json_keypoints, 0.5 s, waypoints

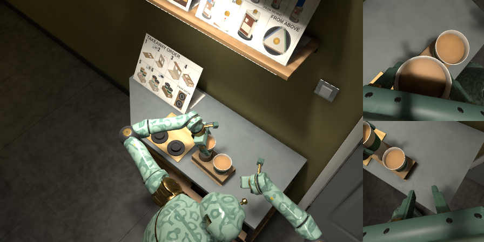R 489 96 225, 26 37 -89, 82 -58 0, 36. L 489 377 146, 29 -30 -91, -72 -69 0, 89. Base. Camera -121 -254 1615, 33 46 -82, 81 -59 -1
{"right": {"points": [457.4, 51.1, 331.4, 466.2, 112.0, 224.6, 512.0, 79.7, 224.7]}, "left": {"points": [454.6, 413.6, 255.4, 449.4, 339.4, 146.6, 528.4, 414.6, 146.2]}, "base": [0.0, 0.0, 0.000]}

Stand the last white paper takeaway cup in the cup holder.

{"right": {"points": [457.1, 51.0, 331.5, 466.0, 111.9, 224.8, 511.8, 79.7, 224.9]}, "left": {"points": [454.6, 405.3, 206.3, 451.3, 332.7, 97.7, 526.5, 404.2, 97.1]}, "base": [0.1, 0.0, 0.000]}
